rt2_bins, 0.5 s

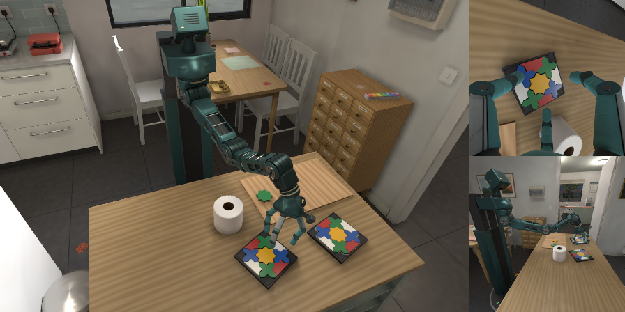R 738 93 124, 30 -38 -88, -41 -88 24, 87, tips 0 -52 152, 45 26 153, -45 26 152. Base. Camera 1186 -248 908, -72 29 -64, 35 94 3

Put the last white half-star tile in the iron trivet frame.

1 128 128 128 128 128 128 104 128 128 128 128 128 128 128 128 128 128 128 128
